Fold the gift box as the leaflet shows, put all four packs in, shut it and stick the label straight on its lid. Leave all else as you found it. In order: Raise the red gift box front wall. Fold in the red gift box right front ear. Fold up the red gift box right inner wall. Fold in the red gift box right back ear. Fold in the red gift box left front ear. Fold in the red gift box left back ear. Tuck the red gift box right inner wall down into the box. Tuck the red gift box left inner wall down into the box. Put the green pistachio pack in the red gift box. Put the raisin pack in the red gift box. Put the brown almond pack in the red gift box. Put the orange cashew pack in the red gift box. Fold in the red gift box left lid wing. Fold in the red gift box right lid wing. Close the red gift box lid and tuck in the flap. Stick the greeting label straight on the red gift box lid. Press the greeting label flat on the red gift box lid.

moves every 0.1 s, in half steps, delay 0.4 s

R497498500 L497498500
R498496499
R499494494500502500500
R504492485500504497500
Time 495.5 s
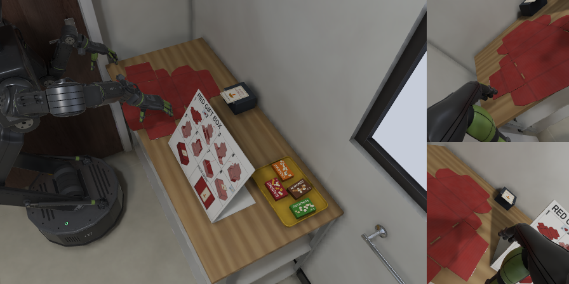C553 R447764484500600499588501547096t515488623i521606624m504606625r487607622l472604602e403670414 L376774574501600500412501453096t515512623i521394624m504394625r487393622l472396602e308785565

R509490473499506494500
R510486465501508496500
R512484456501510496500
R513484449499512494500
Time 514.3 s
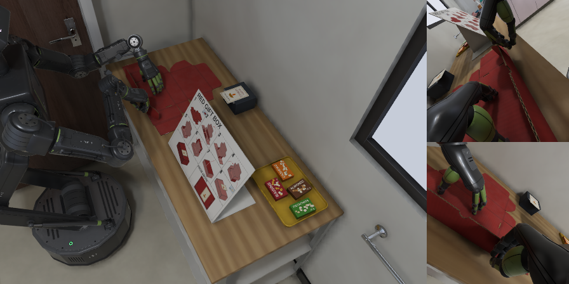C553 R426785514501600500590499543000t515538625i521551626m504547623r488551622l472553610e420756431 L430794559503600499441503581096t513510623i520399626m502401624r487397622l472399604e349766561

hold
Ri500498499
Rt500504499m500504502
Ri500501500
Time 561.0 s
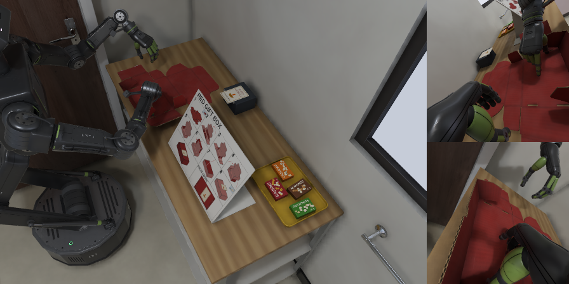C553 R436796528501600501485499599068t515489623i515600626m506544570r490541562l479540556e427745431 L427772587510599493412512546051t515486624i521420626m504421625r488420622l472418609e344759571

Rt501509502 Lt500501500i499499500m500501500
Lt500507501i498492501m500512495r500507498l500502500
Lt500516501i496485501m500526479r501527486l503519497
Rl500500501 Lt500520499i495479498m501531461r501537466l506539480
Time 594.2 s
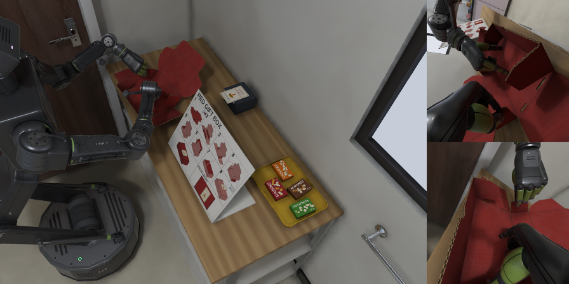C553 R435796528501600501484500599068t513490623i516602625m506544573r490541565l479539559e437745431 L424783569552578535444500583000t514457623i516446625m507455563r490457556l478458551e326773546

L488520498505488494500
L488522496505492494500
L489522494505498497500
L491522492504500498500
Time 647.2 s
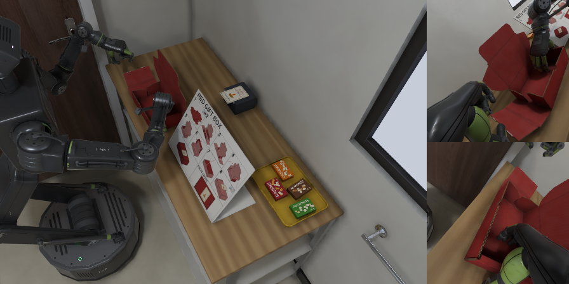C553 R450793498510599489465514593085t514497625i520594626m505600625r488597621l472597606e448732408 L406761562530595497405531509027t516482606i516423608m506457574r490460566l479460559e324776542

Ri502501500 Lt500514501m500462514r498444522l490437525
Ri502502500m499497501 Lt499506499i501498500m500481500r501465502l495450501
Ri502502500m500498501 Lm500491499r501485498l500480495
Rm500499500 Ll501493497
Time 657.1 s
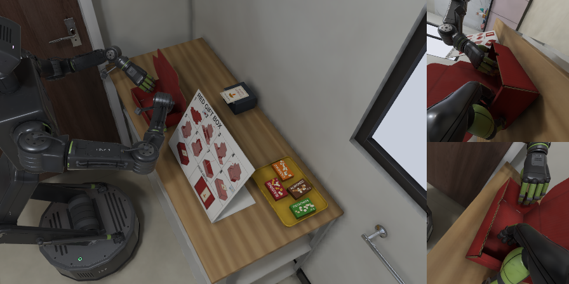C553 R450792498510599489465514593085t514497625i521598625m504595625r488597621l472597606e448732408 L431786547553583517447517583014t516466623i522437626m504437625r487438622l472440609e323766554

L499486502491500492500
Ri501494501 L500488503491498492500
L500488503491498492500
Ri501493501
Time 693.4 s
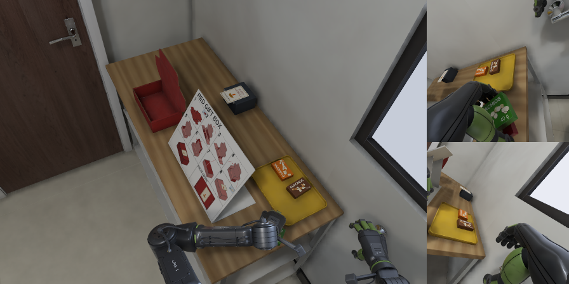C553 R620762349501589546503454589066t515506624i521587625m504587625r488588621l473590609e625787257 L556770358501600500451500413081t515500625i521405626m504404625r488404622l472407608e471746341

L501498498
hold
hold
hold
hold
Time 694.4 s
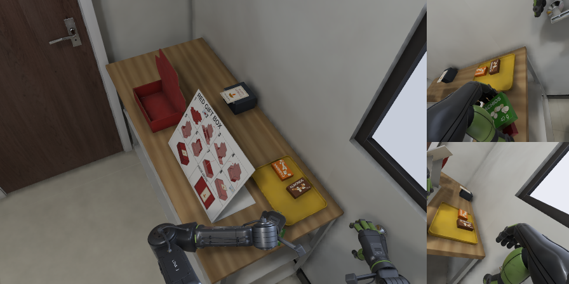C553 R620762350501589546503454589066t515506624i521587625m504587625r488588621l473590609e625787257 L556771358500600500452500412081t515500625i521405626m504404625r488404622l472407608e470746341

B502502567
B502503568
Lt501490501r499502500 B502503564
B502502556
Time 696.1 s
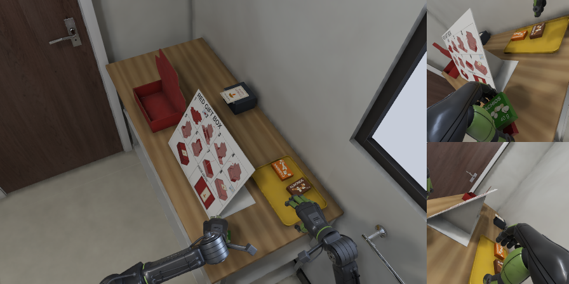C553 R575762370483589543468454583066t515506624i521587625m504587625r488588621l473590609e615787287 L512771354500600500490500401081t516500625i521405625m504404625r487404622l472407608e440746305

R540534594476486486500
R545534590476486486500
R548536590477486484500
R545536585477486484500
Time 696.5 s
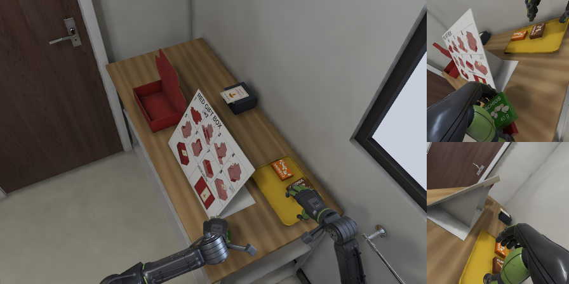C553 R581769387487595529459468585064t515507624i521586625m504586625r488587621l473590609e621779305 L512771354500600500490500401080t516500625i521405626m504404625r488404622l472407608e440746305

R525522551485492490500
R510504516
hold
hold
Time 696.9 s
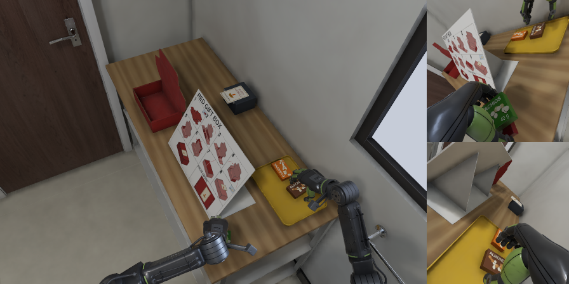C553 R591777406495599509447490584064t515507624i521586625m504586625r488587621l473590609e624765323 L512771354500600500490500401080t516500625i521405626m504404625r488404622l472407608e440746305

hold
hold
R498516506498500499500
R497532510497500497500
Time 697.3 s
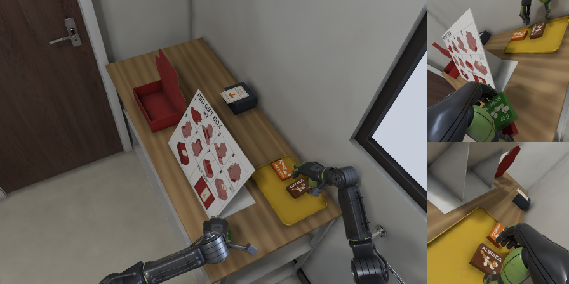C553 R593779410497600504445495584064t515507624i521586625m504586625r488587621l473590609e624764325 L512771354500600500490500401080t516500625i521405626m504404625r488404622l472407608e440746305

R497538513495500496500
R497536513495500496500
R498530506
R498526499
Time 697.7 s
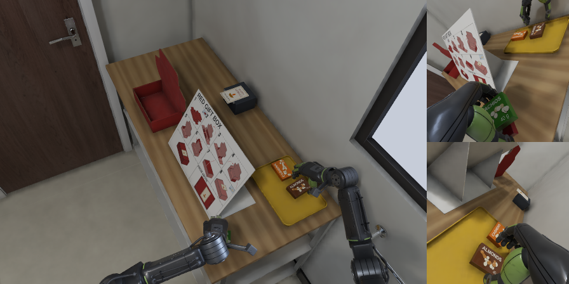C553 R593782411498600503445496584064t515507624i521586625m504586625r488587621l473590609e623764325 L512771354500600500490500401080t516500625i521405626m504404625r488404622l472407608e440746305

R500526497500502500500
R501522498
R501512498
hold
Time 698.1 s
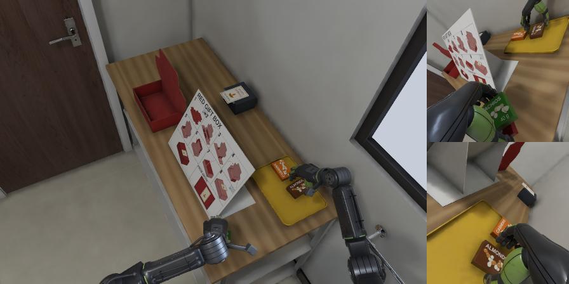C553 R593790414500600500445500584064t515507624i521586625m504586625r488587621l473590609e622764325 L512771354500600500490500401080t516500625i521405626m504404625r488404622l472407608e440746305

hold
hold
hold
hold
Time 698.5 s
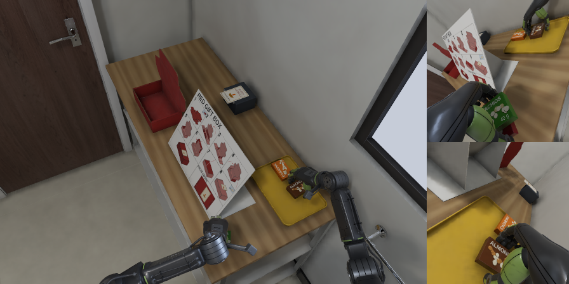C553 R593794414500600500446500584064t515507624i521586625m504586625r488587621l473590609e621765324 L512771354500600500490500401080t516500625i521405626m504404625r488404622l472407608e440746305

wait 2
Rt500512500i500489500m500489500r500489500l500489500
Rt500506500i500497500m500499500r500493500l500492500
Rt500505500i500496500m500497500r500497500l500499499
Rm500499500r499500500l499496500
Rt500506500i500496500m500496500r500499500
Rt500510500i500494500m500496500
Rt500511499i500494500
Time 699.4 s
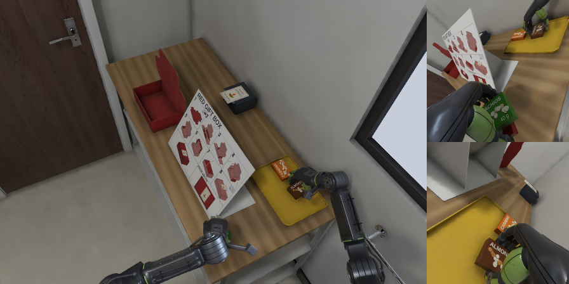C553 R593794413500600500446500584054t515513624i521581625m504582625r488580622l473581609e621765324 L512771354500600500490500401080t516500625i521405626m504404625r488404622l472407608e440746305

Rt500512499i500493500m500496499r500498500l500498500
Rm500495499
Ri500493499
hold
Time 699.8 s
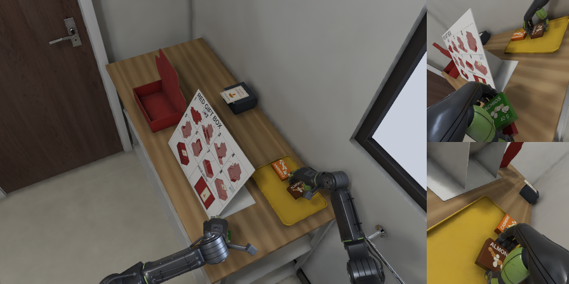C553 R593794413500600500446500584050t515514624i521579626m504580625r488580622l472576610e621765324 L512771354500600500490500401080t516500625i521405626m504404625r488404622l472407608e440746305

R500492497
R500486497
R501480498
R501478498
R494474508
R484468523500504500500
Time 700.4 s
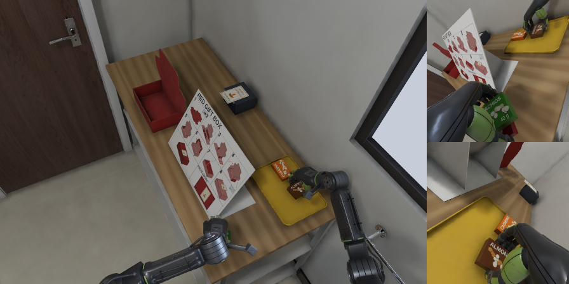C553 R593793413500600500446500584050t515514624i521579625m504579625r488580622l472576610e621765324 L512771354500600500490500401080t516500625i521405626m504404625r488404622l472407608e440746305

R473472537500508500500
R463484550500510500500
R459492557501510498500
R459494560501510498500
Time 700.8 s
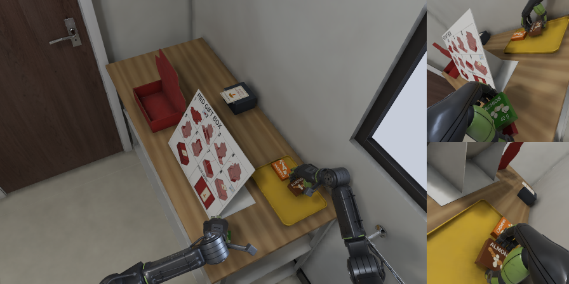C553 R592788416500600500447500585050t515514625i521579625m504579625r488580622l472576610e620762328 L512771354500600500490500401080t516500625i521405626m504404625r488404622l472407608e440746305

R463496552503510500500
R470502540503508500500
R483508525
R494510511502502501500
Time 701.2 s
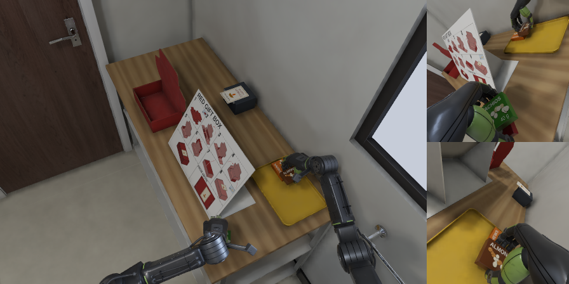C553 R583786428500600499453501588050t515514625i521579625m504579625r488580622l472576610e610752337 L512771354500600500490500401080t516500625i521405626m504404625r488404622l472407608e440746305

R500508500
hold
R503498497 Lt499490501i500505501m501502500r499502500
hold
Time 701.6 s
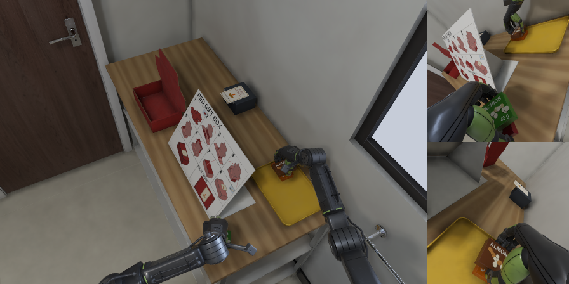C553 R579788435500600500457500590050t515514625i521579625m504579625r488580622l472576610e605746341 L512771354500600500490500401080t516500625i521405626m504404625r488404622l472407608e440746305

hold
Rt500506500i500497500m500498500r500499500
Rt499500500i500499500m500499500r500499500
Rt500498500i500502500m500502500r500502500l500502500
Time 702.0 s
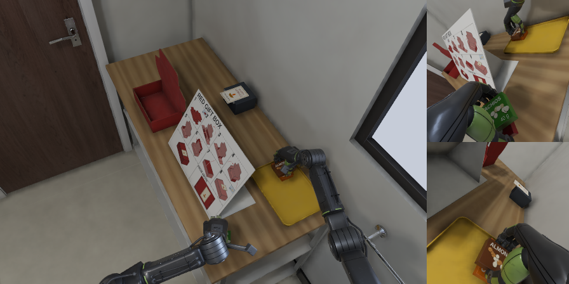C553 R579789435500600500457500590050t515514625i521579625m504579625r488580622l472576610e605746341 L512771354500600500490500401080t515500625i521405626m504404625r487404622l472407608e440746305

Rt500496500i500504500m500505500r500505500l500505500
Rt500491500i500511500m500511500r500511500l500513500
Rt500480499i500521500m500520500r500521500l500523495
Rt501484500i500519500m500519500r500516500l500520493
Rt500488499r500511499l500510495
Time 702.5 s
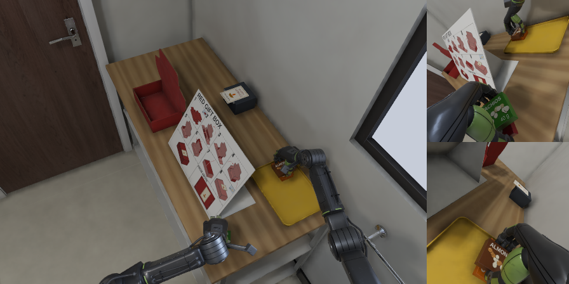C553 R579789435500600500457500590055t515511625i521581625m504582626r487582622l472578610e605746341 L512771354500600500490500401080t515500625i521405626m504404625r487404622l472407608e440746305

Rr500504499l500505497
Rr500503500
R499500494 Lt501490501m500502500r501503500
R500502490
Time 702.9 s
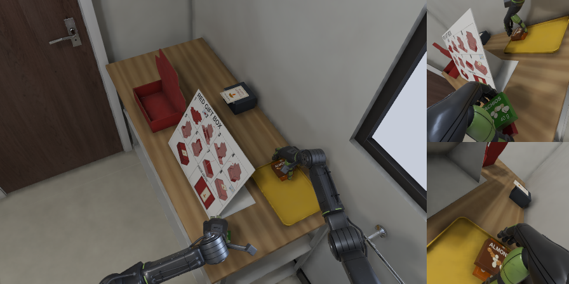C553 R579789435500600500457500590095t515492624i521603625m503603626r487601622l473599605e605746341 L512771354500600500490500401080t515500625i521405626m504404625r487404622l472407608e440746305

R500506490500498500500
R501514496
R501516496
R501508493
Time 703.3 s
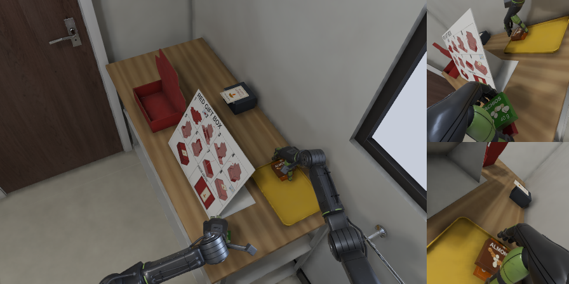C553 R579789434500600500457500590096t515490624i521601626m503604626r487604622l473599605e605747340 L512771354500600500490500401080t516500625i521405626m504404625r488405621l472407608e440746305

R505502491
R506504489
R504504488 Lt499490501
R504504488
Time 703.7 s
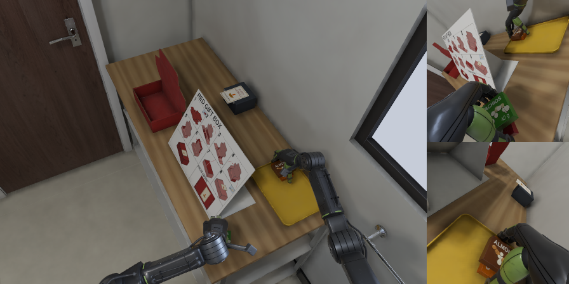C553 R579792433500600500456499590096t515490624i521602626m503604626r487604622l473599605e605749339 L512771354500600500490500401080t516500625i521405626m504404625r488405621l472407608e440746305

R505502491i501502499
R502500494
hold
Ri500504499
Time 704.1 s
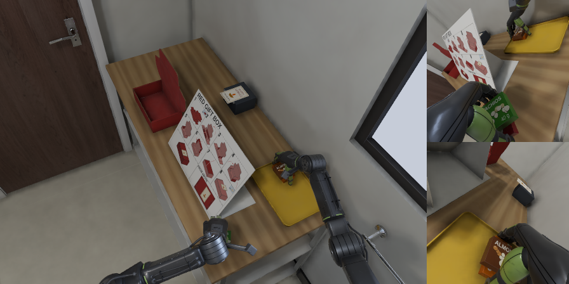C553 R580793431500600500456499590096t515490624i521602625m504604626r487604622l473599605e607751338 L512771354500600500490500401080t516500625i521405626m504404625r488405621l472407608e440746305

hold
Rt500513501m500489500r500489500l499494503
Ri500501500
Rm500489500r500489500
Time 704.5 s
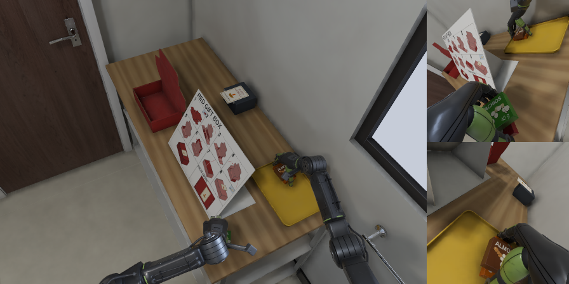C553 R580794431500600500456500590096t515490624i521601626m503604626r487604622l473599605e607752337 L512771354500600500490500401080t516500625i521405626m504404625r488405621l472407608e440746305

Rt500499500i500497501m501503500r501500500l500503499
Rt499504502i500495502m501503500r500501500
Rt499510502i500493502m501502500
Rr500499500
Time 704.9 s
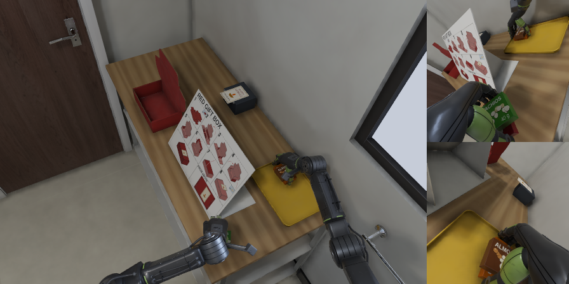C553 R580794431500600500456500590086t516499625i521604625m503595626r487595622l472593608e607752337 L512771354500600500490500401080t516500625i521405626m504404625r488405621l472407608e440746305

Rm500498500l500501500
Rm500497500
hold
Ri499497501 Lt498490501m499502500
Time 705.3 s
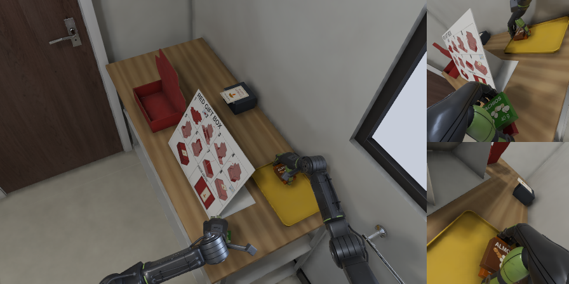C553 R580794431500600500456500590082t515501626i521599626m504598626r487598621l473596607e607752337 L512771354500600500490500401080t516500625i521405626m504404625r488405621l472407608e440746305

R503494497
R501486496
R501482496r500497500
R504480495i501498501
R503470490
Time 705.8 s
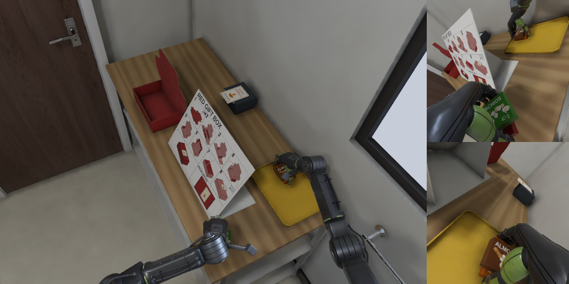C553 R580794431500600500456500590082t515501626i521599626m504598626r487598621l473597606e607752337 L512771354500600500490500401081t516500625i521405626m504404625r488405621l472407608e440746305

R500454477
R501448460
R501452442502502501500l500499500e534528476
R498460426i500497501e539536467
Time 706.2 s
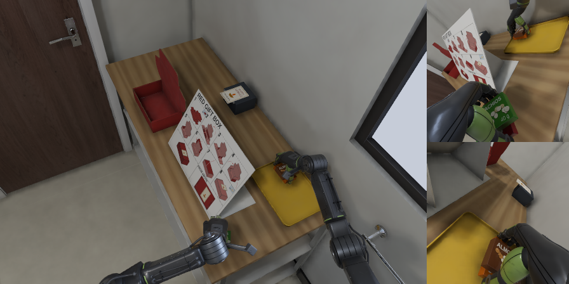C553 R580790430500600500456500590082t515501626i521598626m504598626r487595621l473597606e608752337 L512771354500600500490500401081t515500625i521405626m503404625r488404621l472407608e440746305

R495468414502502501500e533542462
R490474410503502503500 Lt500489501
R486480409503502503500
R480484410500502503500t500507500
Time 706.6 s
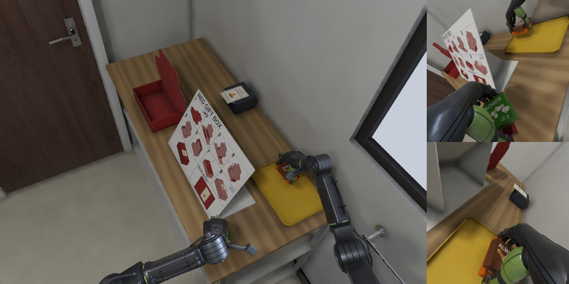C553 R580780421500600502457498590082t515501626i521599626m504598626r487595621l473596606e615758332 L512771354501600500490500401081t515500625i521405626m503404625r488404621l472407608e440746304

R478488410500502503500
R475492410502502501500m499497500
R473492409502502501500
R473492409
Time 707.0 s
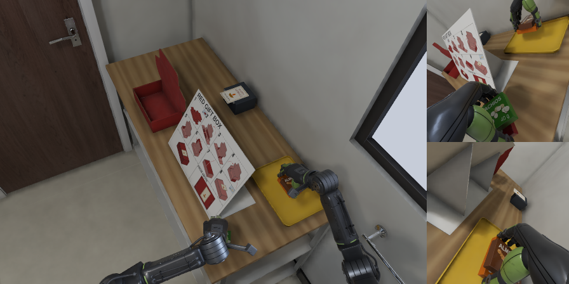C553 R578775402498600505459495591082t515501626i521599626m504598626r487595621l473596606e619768322 L512771354500600500490500401080t515500625i521405626m503404625r488404621l472407608e440746305

R473492409502502501500
R472492411
R472492411502502501500
R478492431
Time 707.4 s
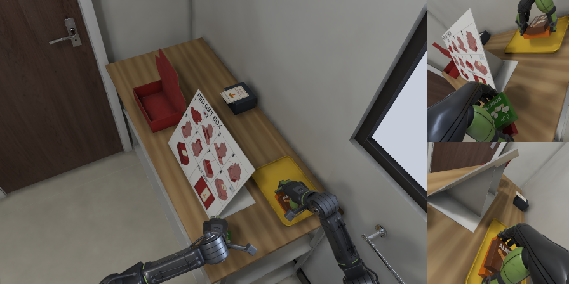C553 R572773383497600507461493592082t515501625i521599626m504598626r487595621l473596606e619775313 L512771354500600500490500401080t515500625i521405626m503404625r488404621l472407608e440746305

R491494467
R499498492 Lt501490501m501502500r500503501
hold
hold
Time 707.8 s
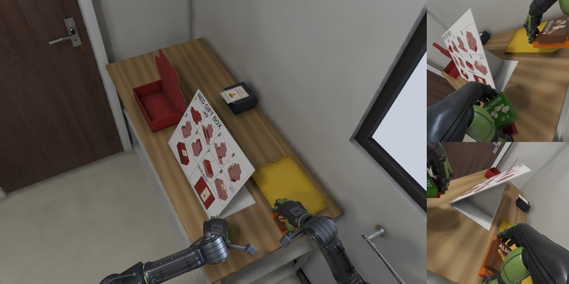C553 R565771364497600509462491592082t515501625i521599626m504598626r487595621l473596606e618779306 L512771354500600500490500401080t515500625i521405626m503404625r488404621l472407608e440746305

hold
R497518507497500500500 Lm500502500r500501500
R495538516496500499500
R494546521494500498500
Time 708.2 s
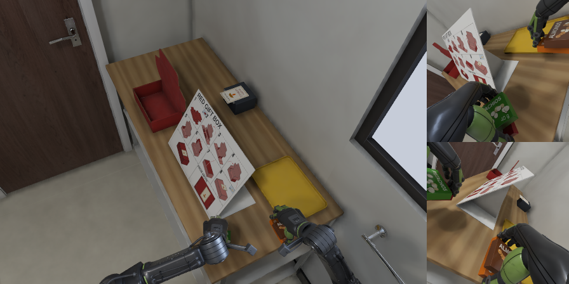C553 R565771362497600508462491592082t515501625i521599626m504598626r487595621l473596606e617779306 L512771354500600500490500401080t516500625i521405626m504404625r488405622l472407608e440746305

R494544521495500496500
R492544519495500496500
R493542518496500499500
R496536512
